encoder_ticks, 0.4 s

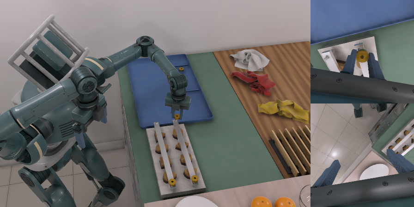R joints 156 32 -111 95 -35 104 -121, 325 -136 443, 0 0 -100, 0 100 0, 110. L joints 97 75 -98 111 -90 87 137, 405 367 107, 1 1 -100, 98 20 1, 27. Torso joints 384. Base. Camera 837 -689 1239, -34 65 -68, 88 47 0
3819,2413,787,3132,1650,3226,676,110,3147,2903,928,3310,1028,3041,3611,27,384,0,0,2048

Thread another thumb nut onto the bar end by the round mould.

3819,2413,787,3132,1650,3226,676,110,3139,2910,925,3326,1021,3033,3620,18,384,0,0,2048
